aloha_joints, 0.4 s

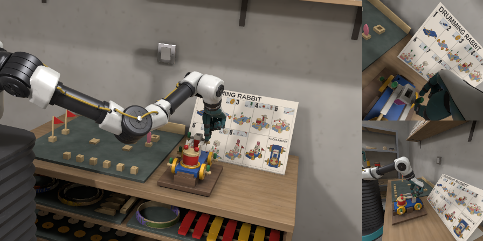R joints 40 53 68 51 -83 -18, 496 -618 157, -11 -3 -99, 99 -2 -11, 8, tips 15 30 124, 15 63 125, 7 44 74, -10 41 66, -21 39 59. Torso joints 343. Base. Camera -913 -890 690, 92 25 -32, 29 -95 9
[0.703, 0.931, 1.179, 0.891, -1.451, -0.317, 0.09, 0.015, 0.030, 0.124, 0.015, 0.063, 0.125, 0.007, 0.044, 0.074, -0.010, 0.041, 0.066, -0.021, 0.039, 0.059, 0.343, 0.000, 0.000, 0.000]

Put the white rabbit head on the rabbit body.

[0.669, 0.964, 1.220, 0.929, -1.453, -0.291, 0.09, 0.015, 0.030, 0.124, 0.015, 0.063, 0.126, 0.006, 0.044, 0.073, -0.010, 0.041, 0.066, -0.021, 0.039, 0.059, 0.343, 0.000, 0.000, 0.000]
